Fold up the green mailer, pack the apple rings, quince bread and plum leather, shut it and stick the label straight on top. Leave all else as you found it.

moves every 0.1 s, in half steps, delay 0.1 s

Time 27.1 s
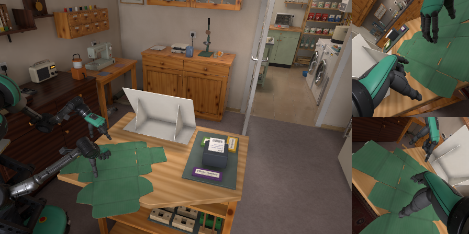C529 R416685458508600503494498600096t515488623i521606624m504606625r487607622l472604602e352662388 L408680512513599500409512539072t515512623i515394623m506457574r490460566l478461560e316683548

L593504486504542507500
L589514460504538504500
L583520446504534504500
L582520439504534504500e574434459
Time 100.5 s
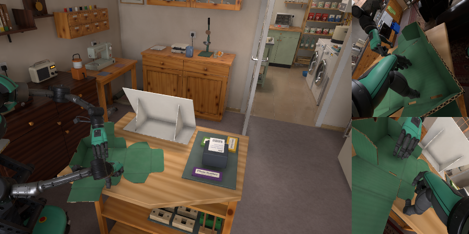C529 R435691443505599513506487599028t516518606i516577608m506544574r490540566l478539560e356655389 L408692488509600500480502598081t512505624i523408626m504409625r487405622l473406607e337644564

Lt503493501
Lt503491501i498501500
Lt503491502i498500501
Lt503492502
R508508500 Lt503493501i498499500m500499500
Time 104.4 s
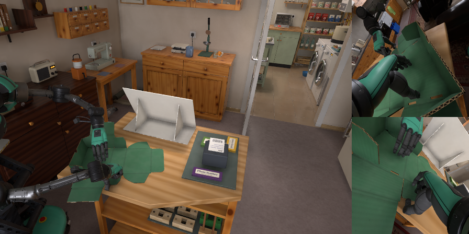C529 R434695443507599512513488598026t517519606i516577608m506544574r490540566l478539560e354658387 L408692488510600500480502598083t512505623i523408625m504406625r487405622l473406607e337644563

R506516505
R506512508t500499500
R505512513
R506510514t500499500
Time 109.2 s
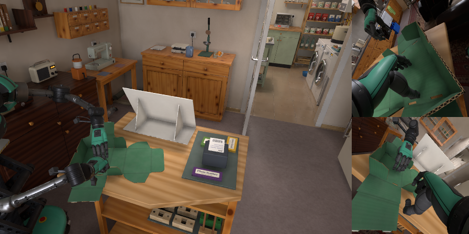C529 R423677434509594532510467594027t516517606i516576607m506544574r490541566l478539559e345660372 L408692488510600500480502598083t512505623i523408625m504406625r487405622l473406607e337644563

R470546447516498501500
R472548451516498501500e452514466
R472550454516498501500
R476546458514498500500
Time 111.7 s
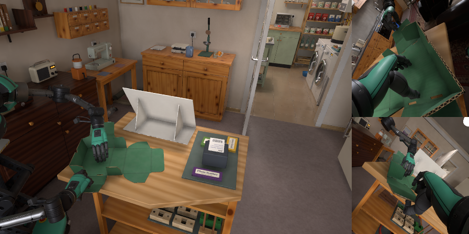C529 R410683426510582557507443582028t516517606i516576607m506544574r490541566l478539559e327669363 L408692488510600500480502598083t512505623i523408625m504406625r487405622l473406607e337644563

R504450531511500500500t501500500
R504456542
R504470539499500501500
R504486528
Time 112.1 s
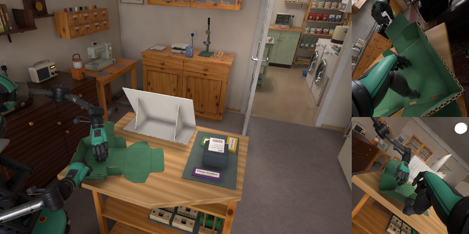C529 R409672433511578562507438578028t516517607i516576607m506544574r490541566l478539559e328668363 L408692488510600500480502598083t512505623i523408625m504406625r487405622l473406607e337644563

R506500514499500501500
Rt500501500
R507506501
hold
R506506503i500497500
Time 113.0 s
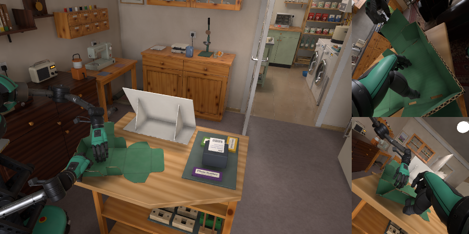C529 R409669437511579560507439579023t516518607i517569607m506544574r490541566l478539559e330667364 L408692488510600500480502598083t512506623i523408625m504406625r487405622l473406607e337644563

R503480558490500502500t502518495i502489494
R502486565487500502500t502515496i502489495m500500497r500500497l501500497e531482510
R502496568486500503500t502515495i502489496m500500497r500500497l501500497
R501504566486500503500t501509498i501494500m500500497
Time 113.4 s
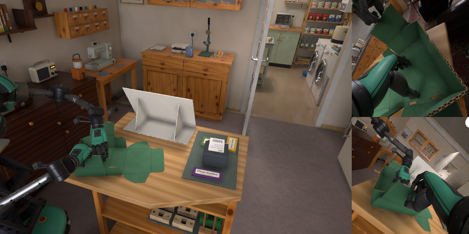C529 R408664449510584553507446584002t518535602i519559602m507544570r491540563l479539556e335665366 L408692488510600500480502598083t512506623i523408625m504406625r487405622l473406607e337644563

R501512566486500500500t501504500i500497502m500500497r499500497l500500498
R501522564484500502500t500504500i500496500m500500497r499500497l500500498
R503532552482500502500t501503501i501495499m500500497l500501498
R505536532484500502500t501499503i501496499m500500497r500501497
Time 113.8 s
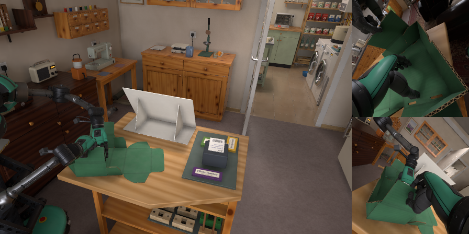C529 R406666461509589544507455589000t517538602i518560606m507544566r490540559l479539553e341663371 L408692488510600500480502598083t512505623i522408625m504406625r487405622l473406607e337644563

R508516494500502500500t501497504i501497498l500501499
R511492459516502501500t500494504i499499499m500501498l500501499
R513488436520500499500i499500499m500501500r500502500l500501500
R515498432517500499500t501498503i500498500m500500502r500501501l500500501
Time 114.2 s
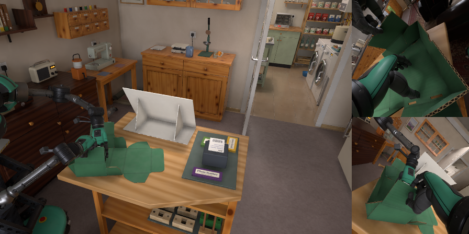C529 R407665459509589545508454588002t517536603i518561606m507545563r490541557l479541551e341663371 L408692488510600500480502598083t512505623i522408625m504406625r487405622l473406607e337644563

R513504436513500501500t500495502i499504501m500499510r500499508l501498507
R512508440510500501500t500494503
R511510456507500501500t500493503m500500507l500499505
R509510478t500497500r500500502
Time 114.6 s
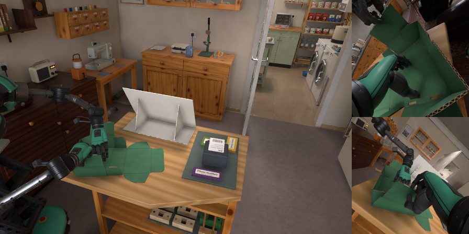C529 R408664446510584553507446584009t517529607i518564607m507543572r490540564l479539558e335664366 L408692488510600500480502598083t512505623i522408625m504406625r487405622l473406607e337644563

Rt500500499m499500502r500500502l500500501
Rt500502499m499500502
L507506501500500500500
hold
L507508498
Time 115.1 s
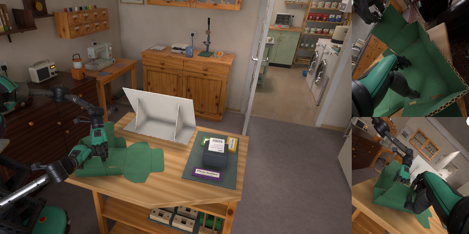C529 R408665445510584554507446584010t517529607i518565608m506543574r490540566l479539559e334665365 L408692488509600500480502598083t512504624i522407625m504406625r487405622l473406607e337644563

hold
hold
R497506489503500500500 Li500499500
R495508473504500498500 Lt501497501
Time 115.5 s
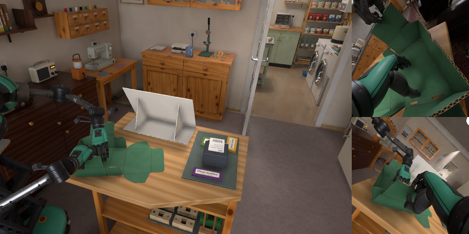C529 R409665445509584554507446584010t517529607i518565608m506543574r490540566l479539559e334664365 L409692488510600500480502598082t514503624i521407625m504406625r487405622l473406607e337644563

R496512463504500498500m501500501
R502512460504500498500 Lt501497501
R504506457499500501500m500501500 Lt502496500
R504494460487500502500m500500499
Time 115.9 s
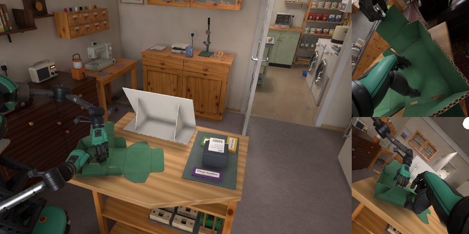C529 R408666439510582556507443582010t517529607i517565608m507543575r490540566l479539559e331665362 L409692488510600500480502598082t514503624i521406625m504406625r487405622l473406607e337644563

R504480484476498502500
R500472511468496502500 Lt502495501
R497468533462494503500
R496472540463494501500
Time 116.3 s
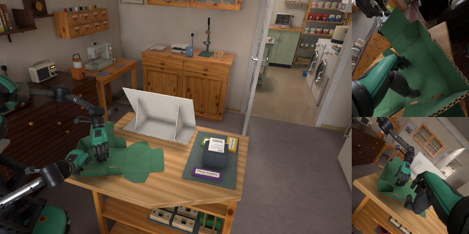C529 R408663434509589544507455589010t517529607i518565608m507543574r490540566l479539559e334659361 L409692488510600501480501598082t514502624i521406625m504406625r487405622l473406607e337644563

R497478533472494501500 Lt503494501
R499488521482496502500
R500496508
hold
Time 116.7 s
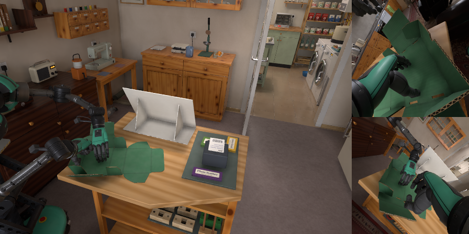C529 R408658440506597525503475597010t517529607i518565608m507543574r490540566l479539559e343653365 L409692488510600501480501598081t514502624i521406625m504406625r487405622l473406607e337644563

Lt503494501
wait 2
Lt503493501
R500502500
R496500499
hold
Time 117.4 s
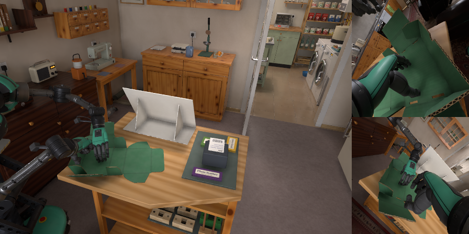C529 R407657440506597524503476597010t517529607i518565608m507543574r490540566l479539559e343653365 L409692488510600501480501598081t515502624i521406625m504406625r487405622l473406607e337644563

Lt503493501
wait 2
R500502500i500500501 Lt503492501
Rt501497505i500504507m499500505
Rt500485515i500517516m499503522
Rt500471517i502532516m498525543
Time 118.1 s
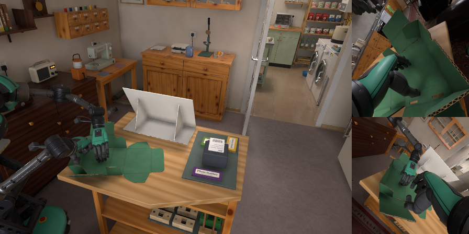C529 R407657440506597524503476597013t518527610i517568613m506543578r490540566l479539559e343653365 L409692488510600501480501598080t515501624i521406625m504406625r487405622l473406607e337644563

Rt498466511i503531508m500557543
Rt498474502i506521500m500558525 Lt504492501
Rt498487498i505509498m502532506
Rm501514499
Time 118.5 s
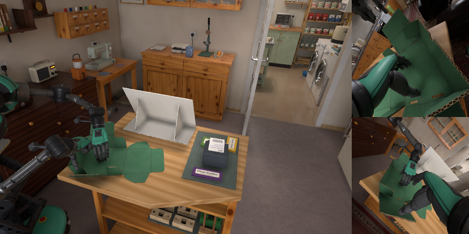C529 R407657440506597524503476597096t516491624i522604625m505599626r490540566l479539559e343653365 L409692488510600501480501598080t515501624i521406625m504406625r487405622l473406607e337644563

hold
Rt500499500 Lt504491501
R504504501t500508501i500493501m500496500
R512502508496498499500t500514501i500487501m500489500
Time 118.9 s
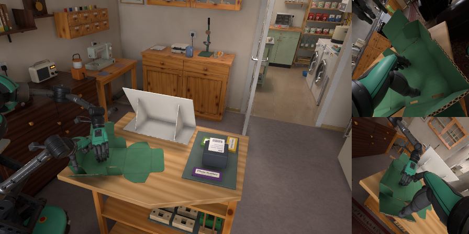C529 R407657440506597524503476597096t515489623i524604625m506605625r490540566l479539559e343653365 L409692488510600501480501598080t515501624i521406625m504406625r487405622l473406607e337644563

R526500519492496500500i500485501m500488500
R546496535483494501500t500509500i500488500m500488500
R565496547477492501500t500505500i500488500m500488500
R572498551474492498500t500501498i500488500m500488500
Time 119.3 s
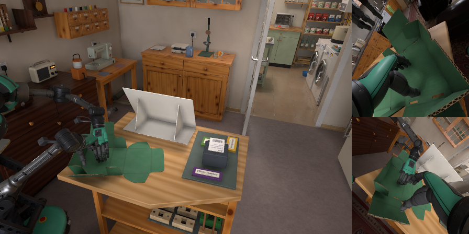C529 R414656445505599516500484599070t515504627i524587625m506591625r490540566l479539559e349651371 L409692488510600501480501598080t515501624i521406625m504406625r487405622l473406607e337644563

R569504546477492498500t499502498i500488500m500488500
R560514532483494498500t499507500i500488500m500488500
R550524520t500512500i500488500m500488500
R538530509496500499500t500512500i500495500m500488500
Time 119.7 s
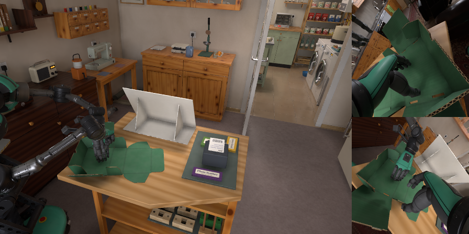C529 R428658453504600503495498600046t515511625i524570626m506573625r490540566l479539559e362641391 L409692488510600501480501598080t515501624i521406625m504406625r487405622l473406607e337644563

R531534502t500511500i500494500m500495500
R521534501t500511500i500497500m500495500 Lt503491501
R516534501t500511500
R508530500t500504499i500497499m500496499r500500499
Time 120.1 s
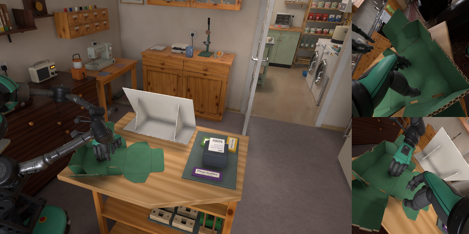C529 R433664454505600502495499600025t515525625i524565626m506566625r490540566l479539559e363641395 L409692488510600501480501598080t515501624i521406625m504406625r487405622l473406607e337644563

R504528498t501514496i499492498m500491497r500500497l500501498
R503526500t500501500i500499500m501500500r500499500l500500501
R501526499t501508498i500497499m500498499r500500499l500500499
R500524500t499496502i501505501m500504502r500500501l500500501 Lt503492501
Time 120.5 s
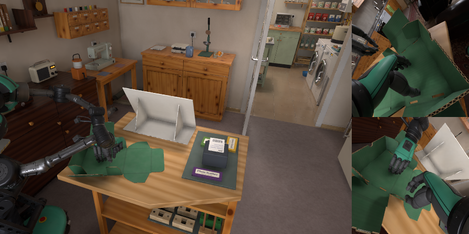C529 R434669454505600502495499600014t515532623i523561625m506561624r490540565l479539559e363642396 L409692488510600501480501598080t515501624i521406625m504406625r487405622l473406607e337644563

R500522500r500500501
R500518500
R501514499
hold
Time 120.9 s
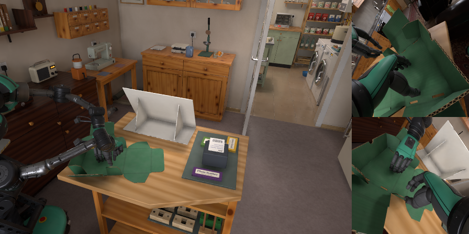C529 R433673454505600502495499600020t515529624i524564625m506564626r490540566l478539559e362644395 L409692488510600501480501598080t515501624i521406625m504406625r487405622l473406607e337644563

hold
Lt502492501
R500506500 L499518499
R501514499 L499528499
R503526494e498500493 L499536499
R504536493 L500544500t503491501
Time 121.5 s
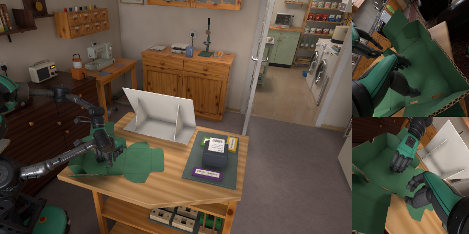C529 R433674453505600502495498600020t515529624i524564625m506564626r490540566l478539559e362645395 L409692488510599501480501598081t515502624i521406625m504406625r487405622l473406607e337644563

R507540493 Lt503490501
R508540494 L500544503
R508534494 Lt504489502
R507524496 Lt504488502i501499501
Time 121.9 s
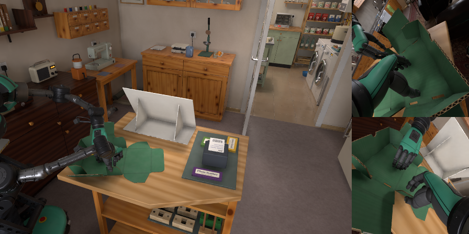C529 R433681452505600502495498600020t515529624i524564625m506564626r490540566l478539559e361647394 L409692488511599501480501598081t514503624i520406625m504406625r487405622l473406607e337644563

hold
hold
Lt504488501
Li501498500
Lt505487501
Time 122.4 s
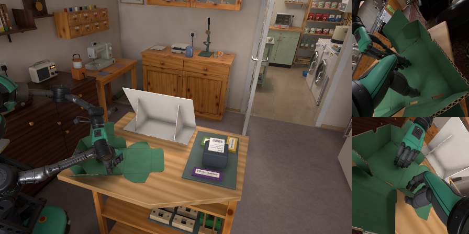C529 R433682451505600502495498600020t515529624i524564625m506564626r490540566l478539559e361648394 L409692488511599501480501598081t514502624i521406626m504406625r487405622l473406607e337644563

Li501498499
R508506500
R511508500
Lt505487501
hold
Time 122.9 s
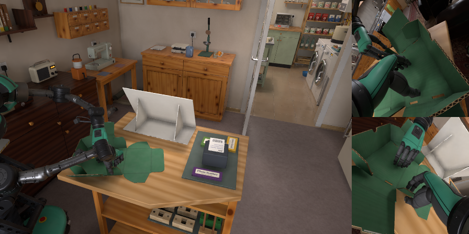C529 R434683451505600502495498600020t515529624i524564625m506564626r490540566l478539559e361647395 L409692488510599501480501598081t515502624i521406625m504406625r487405622l473406607e337644563

hold
Rt500504500i500497500m500497500 Lt505486501
Rt500506500i500495500m500495500
Rt500506500i500495500m500494500
Rt500505500i500495500m500494500
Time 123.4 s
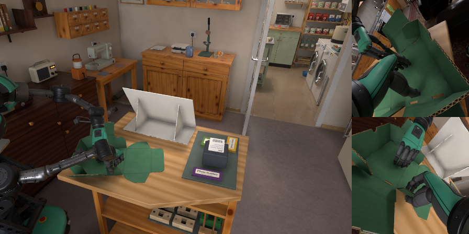C529 R434682451505600502495498600012t515533625i524561625m506560626r490540566l478539559e361647395 L409692488510599501480501598081t515501624i521405625m504406625r487405622l473406607e337644563

Rt500505500i500495500m500494500 Li501500501
Rt500505500i499495500m500494500 Lt505486502
Rt500505500i499494500m500495500 Li500500501
Rt500502499m500498499
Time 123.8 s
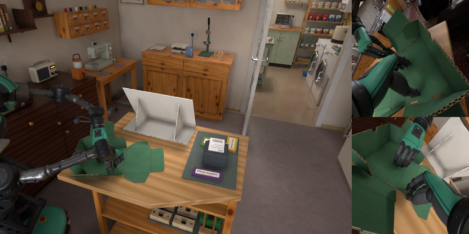C529 R434682451505600502495498600002t515538625i524555626m506554626r490540566l478539559e361647395 L409692488511599501480501598081t515501624i521405626m504406625r487405622l473406607e337644563

Rt501513495i499495498m500494496r500501499l501500499
Rt503524489i498491495m499488493r500500497l501500497 L500546500t505485501
Rt504532484i497487493m499485491
Rt504530485r500500497l501500497 Li500500499
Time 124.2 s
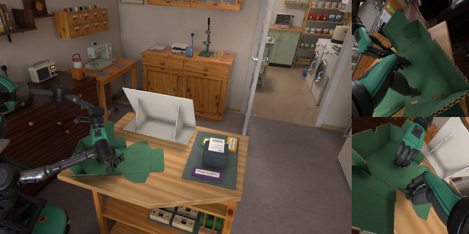C529 R434683451505600502495498600000t515540624i524553625m506554626r490540564l479539557e361647395 L409692488510599501480501598080t515501625i521406626m504406625r487405622l473406607e337644563

Rt504529486m500484491r500500497l500500498
Rr500500497l500500498 Lt505486501
Rr500500497l500500498
hold
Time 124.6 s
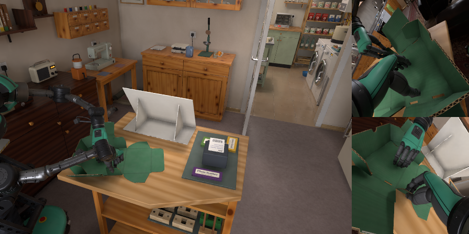C529 R434682451505600502495498600000t515540624i524553625m507553625r491540560l479539555e361647395 L409692488510599502480501598081t515502624i521406625m504406625r487405622l473406607e337644563

R506506500499500499500r500501497l500501498
R503502503498500496500
R495498506500500489500
R482492508501500479500r499501499l500501499 Li500500501
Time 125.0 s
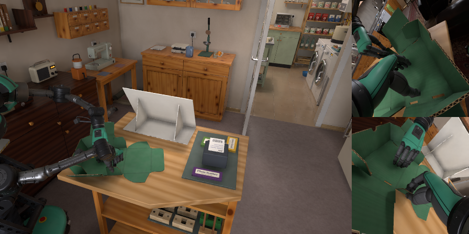C529 R433682452510600502495499600000t516540624i524553625m508553625r491541557l479540552e360649393 L409692488510599502480501598081t515502624i521406625m504406625r487405622l473406607e337644563

R470490505502502469500
R462492500503502465500 Lt504485501
R455496499503500467500r500501499l500501499
R453502497502498477500 Li498501500
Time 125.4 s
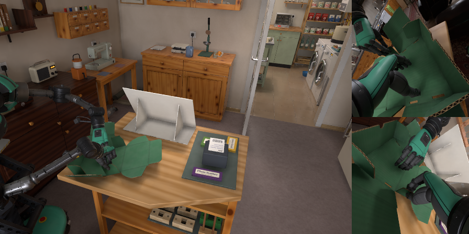C529 R428680452530595502496499600000t515541624i524553625m508553625r490541557l478541552e354654382 L409692488510599501480501598081t515501624i522404626m504406625r487405622l473406607e337644563

R456506500501498490500
R460514501 Li498503500
R468520502
R476524502500500503500 Li498504501
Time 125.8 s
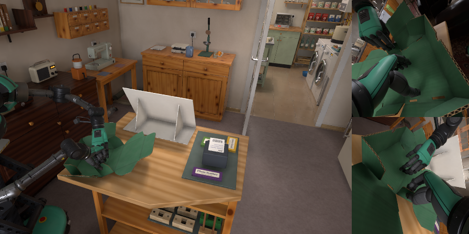C529 R419680451539592503496498600000t514541624i524553625m508552625r490542556l478542551e346657372 L409692488510599502480500598081t515500624i522403625m504405625r487405622l473406607e338644562

R484526502 Li498505501
Li498506501
R499524501t507529486m497487493r500501500
Li498507501
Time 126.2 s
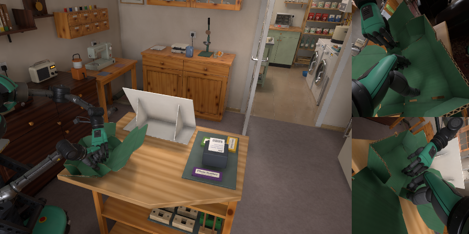C529 R417680451540592504496498600000t513540624i524553625m508552624r490542556l478542551e345658370 L409692488510599502480500598081t515500624i521403625m504405625r487405622l473406607e337644562

hold
Lt505487502i498508501
R500522503499500501500
R499522501497504497500
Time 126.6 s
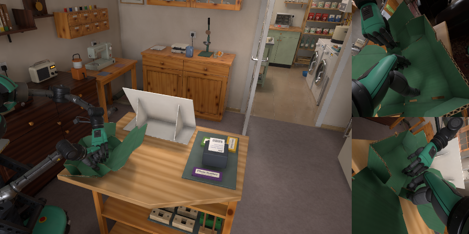C529 R417680451539592504496498600000t514540624i524553625m509552624r490543556l478542551e345658370 L409692487510599502480500598080t515500625i520404625m504406625r487405622l473406607e337644563

R496522502498508490500 Lt505487501i499508500
R494522500498512484500
R490522499499514480500t508529485m496486492 Lt505488501i500508500
R487522499499512477500e472500471 L502546507494500503500
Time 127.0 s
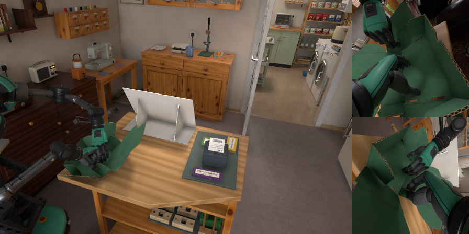C529 R416680451550587500503498600000t514541624i524553625m509552625r490543556l478542551e342659368 L409692487510599502480500598080t515501625i520406625m504406625r487405622l473406607e338644562

R483524501498506473500 Li501507501
R480526501498502473500 Lt504488501
R477530501498500476500
R477530501498498479500 Li501506501
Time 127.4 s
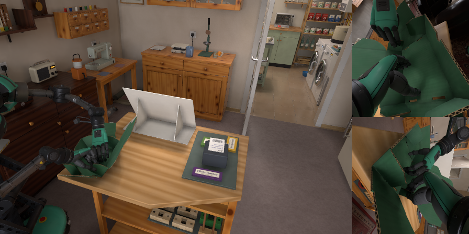C529 R413682451566575498506497600000t514541624i524552625m508553625r490543556l478542551e335660362 L409692487510599502480500598079t516501625i520406625m504406625r487405622l473406607e338644562

R484528502497498486500 Lt503489501
R490522502498500493500
R496518502t509529485m497485492
Li501506502
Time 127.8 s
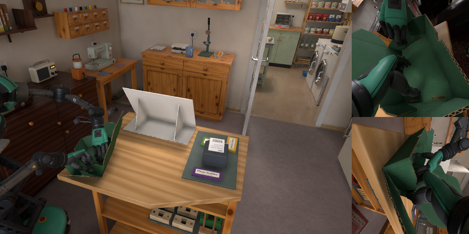C529 R410684451574567498505497600000t514541624i524552625m507553625r490543556l478542551e330661359 L409692487510599502480500598079t516500625i521406625m504406625r487405622l474406607e338644562

Ll498498499
Lt503490501
R501514501 L499546504t502490501i501505501l498497499
R500514503499504507500t510530485 Li501505500
R500514506500508511500 Ll498496498
